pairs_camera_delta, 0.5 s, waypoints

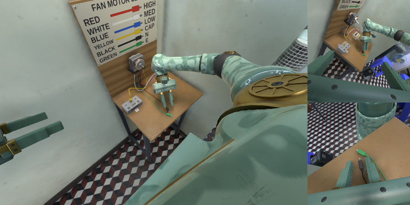R 75 9 634, 23 95 22, -94 27 -19, 29. L -268 48 305, 57 -35 74, 81 12 -57, 110. Base. Camera 557, 0 -60 -80

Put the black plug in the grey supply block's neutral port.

R: position x=-1 y=+16 z=+22 rotation rx=-0.1 ry=-1.0 rz=-0.8 | L: position x=+0 y=+0 z=+0 | base forward=+0 left=+0 turn_left=+0.0
